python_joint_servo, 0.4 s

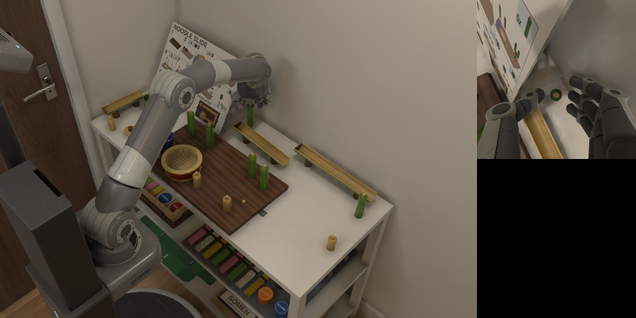R joints -12 46 -6 69 20 54 5, 820 206 136, 32 39 -86, 85 -53 7, 43, tips 0 -34 176, 30 32 178, 0 32 179, -30 32 178. Torso joints 641. Base. Camera -287 -853 1371, 49 50 -71, 71 -70 0
arm.servo_j([-0.204, 0.805, -0.101, 1.208, 0.342, 0.945, 0.092])
arm.gripper.move(0.043)
arm.move_thumb(0.000, -0.034, 0.176)
arm.move_index(0.030, 0.032, 0.178)
arm.move_middle(0.000, 0.032, 0.179)
arm.move_ring(-0.030, 0.032, 0.178)
torso.move(0.641)
base.move(0.000, 0.000, 0.000)

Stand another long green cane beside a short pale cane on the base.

arm.servo_j([-0.192, 0.844, -0.078, 1.234, 0.381, 0.871, 0.075])
